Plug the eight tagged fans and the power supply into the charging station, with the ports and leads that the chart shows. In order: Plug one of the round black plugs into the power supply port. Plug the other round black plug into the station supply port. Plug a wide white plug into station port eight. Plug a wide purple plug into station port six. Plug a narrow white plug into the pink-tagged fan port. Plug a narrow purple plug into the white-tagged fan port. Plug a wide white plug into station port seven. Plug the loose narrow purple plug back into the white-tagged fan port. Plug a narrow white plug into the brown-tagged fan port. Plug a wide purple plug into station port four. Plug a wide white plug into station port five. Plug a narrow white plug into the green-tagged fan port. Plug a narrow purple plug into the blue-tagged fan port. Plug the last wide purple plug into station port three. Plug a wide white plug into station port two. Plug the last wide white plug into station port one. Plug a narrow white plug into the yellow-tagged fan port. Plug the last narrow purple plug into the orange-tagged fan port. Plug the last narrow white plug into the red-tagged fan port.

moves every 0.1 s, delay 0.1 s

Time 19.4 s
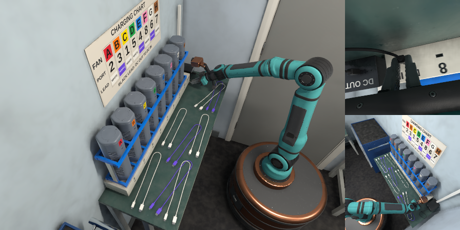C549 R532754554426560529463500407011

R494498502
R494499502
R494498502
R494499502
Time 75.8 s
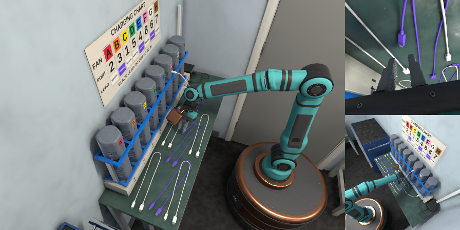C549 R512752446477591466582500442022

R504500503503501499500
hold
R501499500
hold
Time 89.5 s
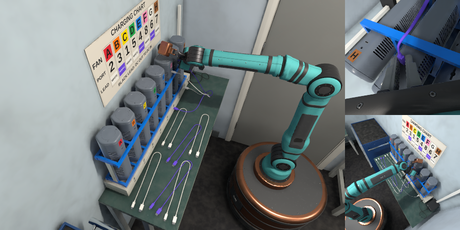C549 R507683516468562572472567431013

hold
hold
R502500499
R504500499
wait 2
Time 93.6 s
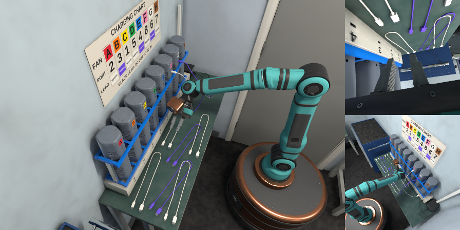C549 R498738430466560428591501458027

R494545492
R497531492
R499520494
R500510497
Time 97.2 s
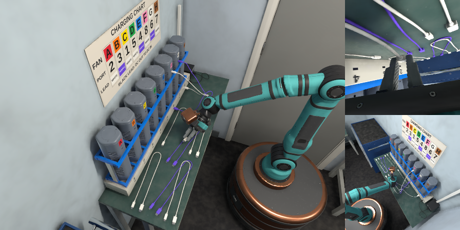C549 R521751432436560452560499420015

R552499556501532500500
R550498560501532500500
R548496564501532500500
R546495567501531500500
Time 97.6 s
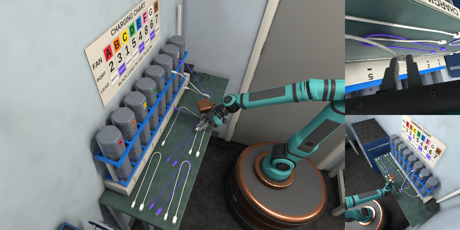C549 R537750449423559475530499405015

R544494570502531500500
R542494572502531500500
R537492575502531500500
R530493575501530501500
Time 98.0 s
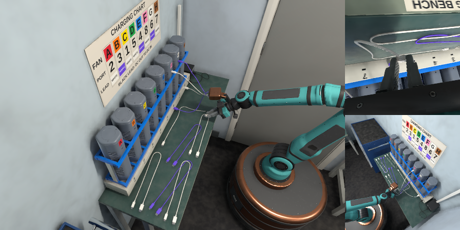C549 R552749474419559505493499400015

R505495569501525500500
R478499559501518500500
R451501547502510499500
R436501537501505500500
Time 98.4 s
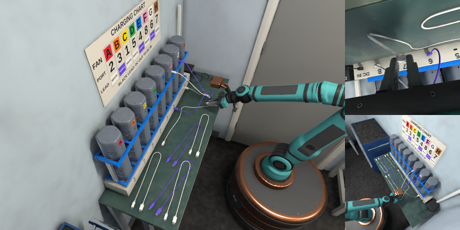C549 R553748497424559528465499406015

R430500529
R432501525
R442505521
R454509517
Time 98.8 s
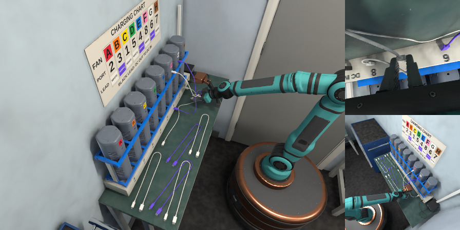C549 R527749509425559530463500407015

R469511512
R482509507
R492505503
hold
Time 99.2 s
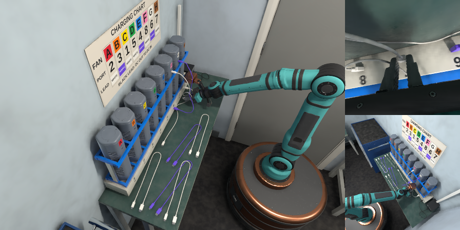C549 R518753512425559530463500407015

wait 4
R500499499
hold
hold
R500499499
hold
hold
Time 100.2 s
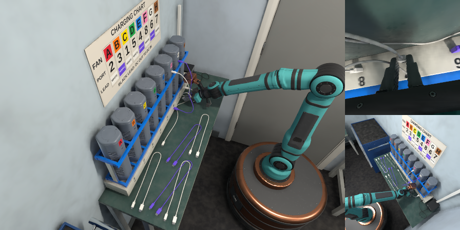C549 R518753512425558530463500407015

hold
R500498500
R497498501
R495499502
R494499502
R494499502
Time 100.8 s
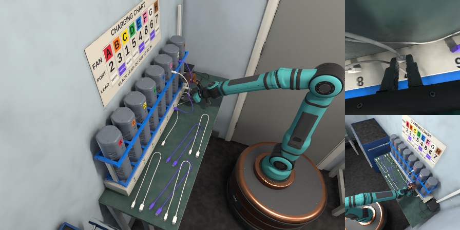C549 R516754513425559530463500407015

R495498502
R494498502
R494498502
R494498502
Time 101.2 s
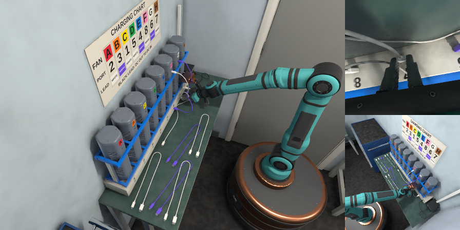C549 R514753513425558530463500407015

R494498502
R494498503
R493499503
R492499503
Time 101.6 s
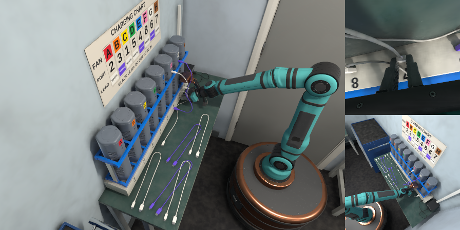C549 R512753514425559530463500407015

R492499503
R501499500
hold
hold
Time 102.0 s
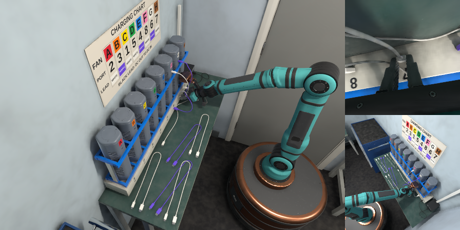C549 R512753514425559530463500407015

hold
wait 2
R501498499
hold
hold
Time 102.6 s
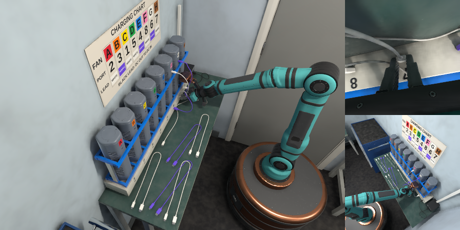C549 R512753514425558530463500407015

hold
hold
R502498499500500500516
hold
hold
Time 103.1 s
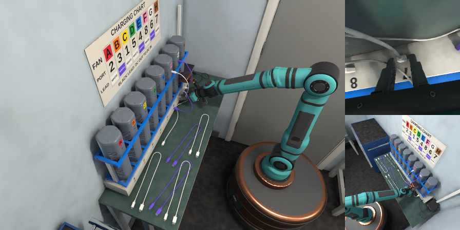C549 R512753514425559530463500407031

hold
R504497499
R510492496
R522487493501498500500
R537484492501496500500
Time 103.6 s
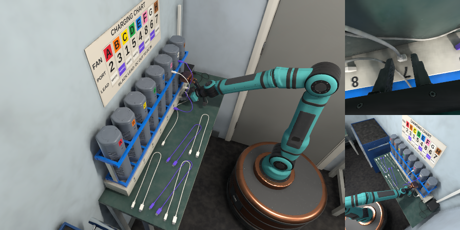C549 R514752514425559530463500407031

R553486493500492500500
R566491495500489499500
R573497493500486498500
R575500488501484498500
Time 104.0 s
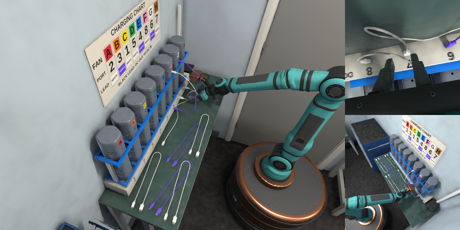C549 R530748511423558524471501404031

R573501478501483499500
R569500467501482499500
R553497452501481499500
R530494437501479499500
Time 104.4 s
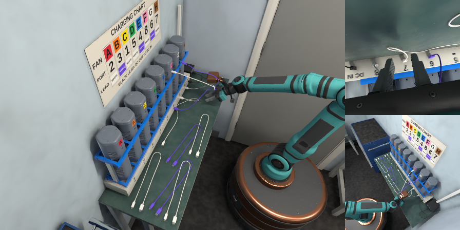C549 R558748503420560507493502400031

R503493428501479499500
R482493425501480499500
R468491428501481499500
R458491432500482499500
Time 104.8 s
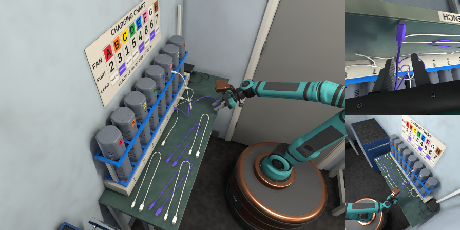C549 R561747482421561491515504401031

R452489437500482499500
R446489441500482500500
R442488446500482500500
R439489450500482500500
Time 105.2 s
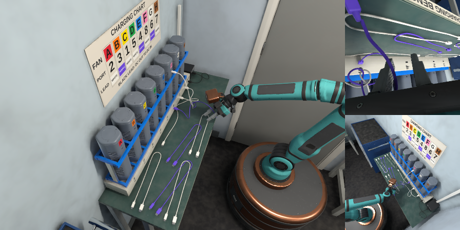C549 R542743457427563474538505408031

R436489454500483500500
R434489457501483501500
R431489463501483501500
R429490470501483501500
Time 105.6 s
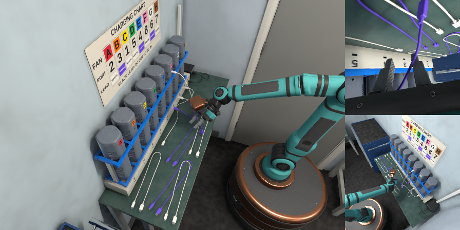C549 R520740441434564460556506418031

R429497478500483501500
R431507484500485501500
R443519488500489501500
R462529489500493501500
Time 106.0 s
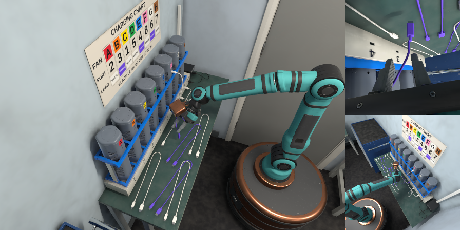C549 R495740434443565449571507430031

R481531490
R491526491
R496517495
R499508498
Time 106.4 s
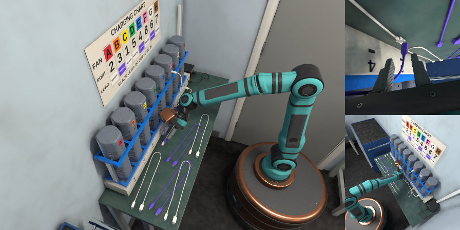C549 R487751431445564446574508433031

hold
hold
hold
hold
hold
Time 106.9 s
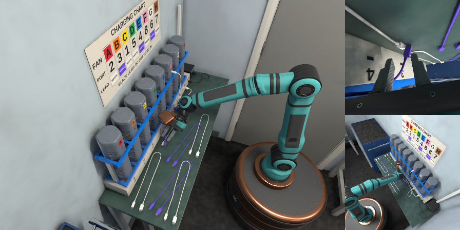C549 R487752430445564446574508433031

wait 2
R505498500500501499500
R509498499500503499500
R513497498500504498500
R515496498500505498500
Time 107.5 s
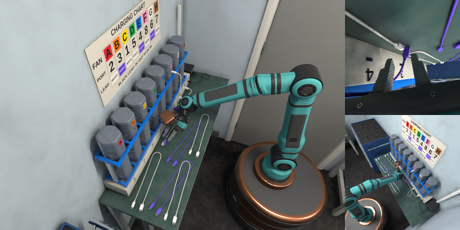C549 R489752430445565448573507432031

R518496497500506497500
R522497497500508497500
R525497497501508497500
R527498498500509496500
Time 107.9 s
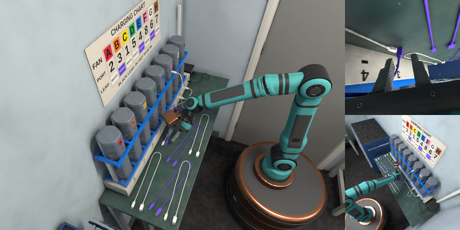C549 R496752429443567453566504425031

R526499500500508496500
R524501502500508496500
R520500503500507497500
R516501502500506498500
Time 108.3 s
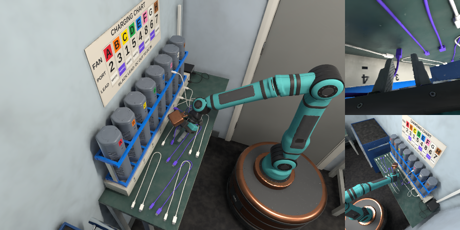C549 R505752429442570458559501419031

R512500502500504498500
R510500502500503499500
R507500501500502499500
hold
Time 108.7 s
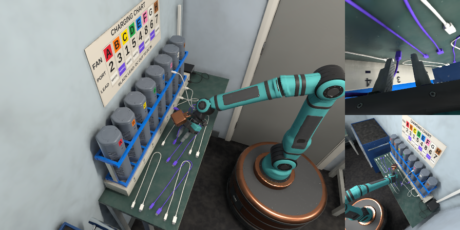C549 R508752430441571461555500417031

hold
hold
hold
R503496501500500500487
R506494502
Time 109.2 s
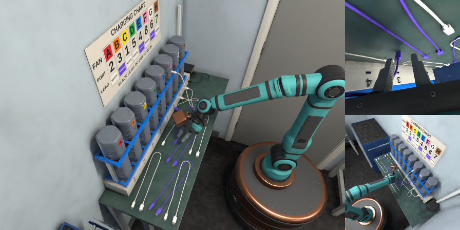C549 R508752430441571461555500416031

R511491503
R515489503
R519487504
R520486504
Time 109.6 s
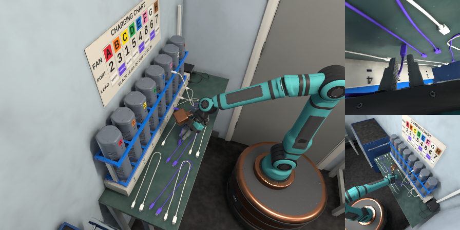C549 R512750431441571461555500416018

R519486504
R516488503
R512491503
R508494502
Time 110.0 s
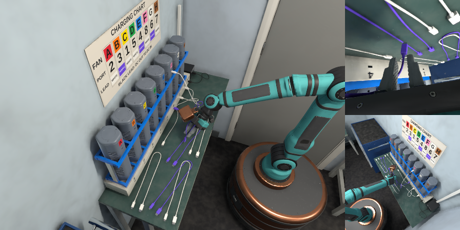C549 R518746432441571461555500416018

R504496501
hold
hold
hold
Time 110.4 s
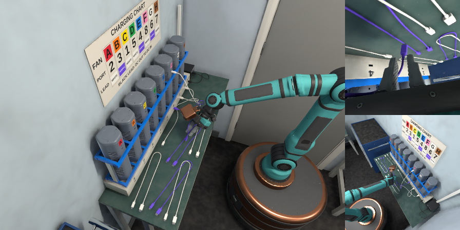C549 R519744433441571461555500416018

hold
hold
R500499500502498498500
R497500500503496496500
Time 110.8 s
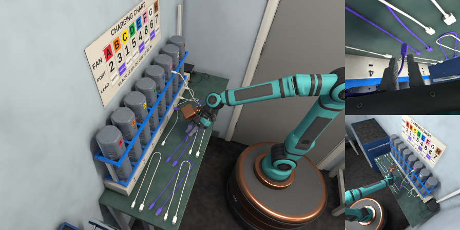C549 R519744432441571461555500416018

R493501501506492492500
R490503502509489489500
R487503502512486486500
R486504503515484484500
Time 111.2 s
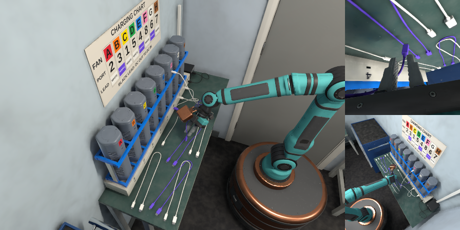C549 R517745433450578462561500421018

R485504503517483484500
R485504503518482484500
R485504502518483485500
R486504502517484487500
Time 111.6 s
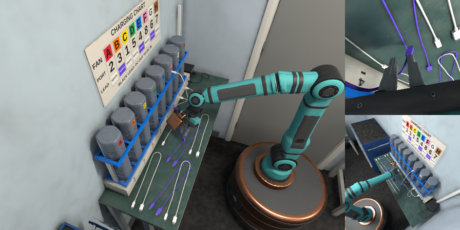C549 R512747434474592471576501435018

R488503502515486490500
R491502503513488492500
R494501502510491494500
R496500501507494496500
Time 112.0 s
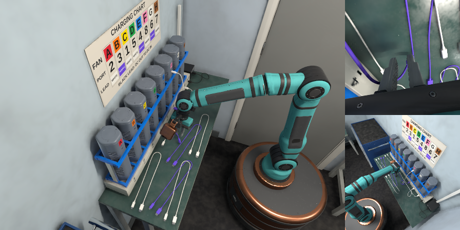C549 R507749435492599486587501450018

hold
hold
hold
hold
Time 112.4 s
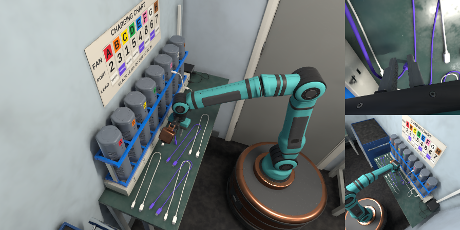C549 R506749435496600492589500455018

hold
hold
hold
hold
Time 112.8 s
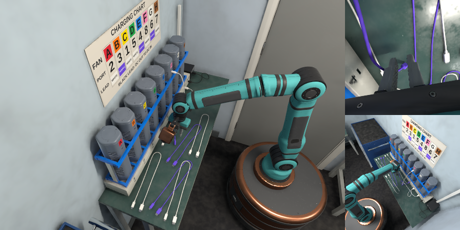C549 R506749435496600492589500455018

hold
hold
hold
hold
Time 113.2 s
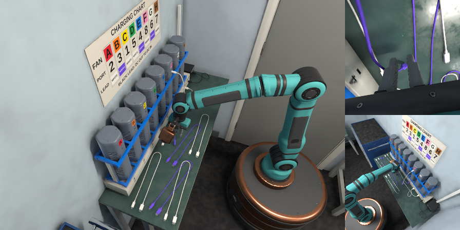C549 R506749435496600492589500455018

hold
hold
hold
hold
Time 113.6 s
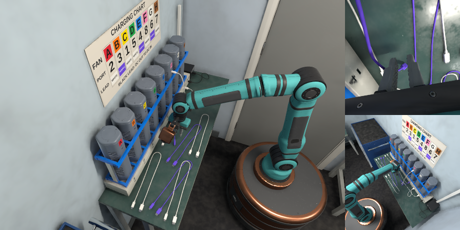C549 R506749435496600492589500455018

hold
hold
R502495500501497500504
R504490499501493500500
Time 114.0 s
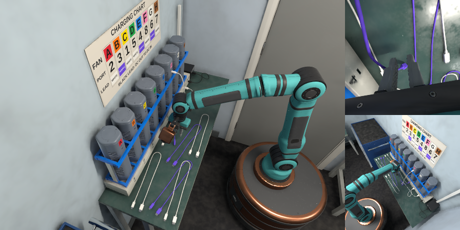C549 R506749435496600492589500455020

R506483498502489499500
R506479496503485499500
R501481491504479499500
R496487486504475499500
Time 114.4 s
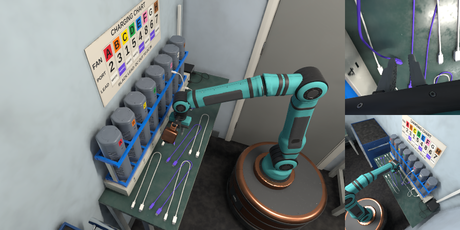C549 R507744434497600494594500466022

R492496485504477499500
R490502487503482499500
R492505490502488499500
R494504492502491500500
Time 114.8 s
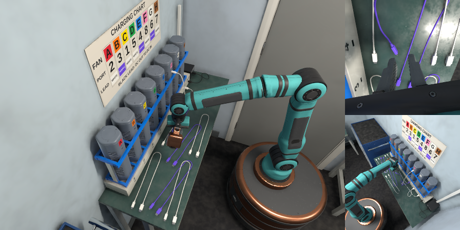C549 R504742429499600499600500493022

R497502496
R499500498
hold
hold
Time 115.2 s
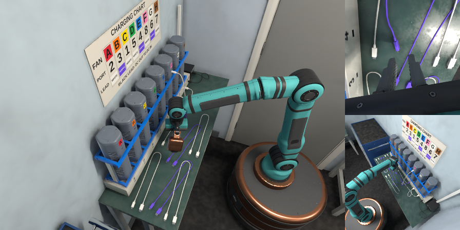C549 R503744427500600500600500501022

hold
hold
hold
hold
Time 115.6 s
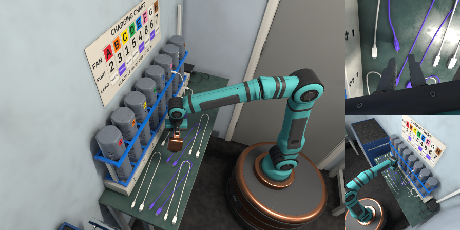C549 R502744427500600500600500501022

hold
hold
hold
hold
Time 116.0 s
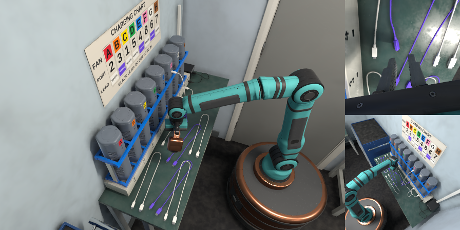C549 R502744427500600500600500501022

hold
hold
hold
hold
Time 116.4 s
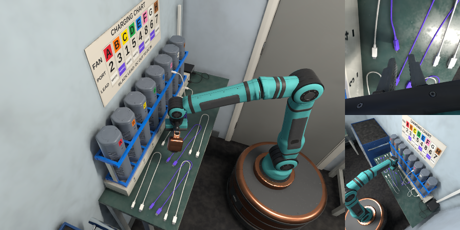C549 R502744427500600500600500501022

hold
hold
hold
hold
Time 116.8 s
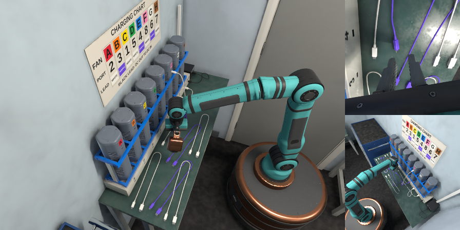C549 R502744427500600500600500501022

hold
hold
hold
hold
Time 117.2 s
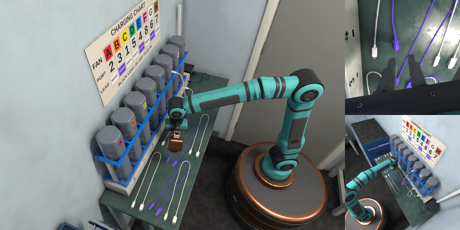C549 R502744427500600500600500501022

hold
hold
R501500501496501500504
R501501502492502500500
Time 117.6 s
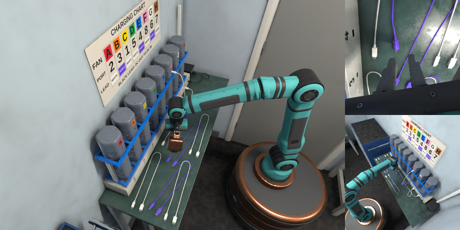C549 R502744427500600500600500501022

R501503504485504500500
R501504505480505500500
R501507506475507501500
R501508507471508502500
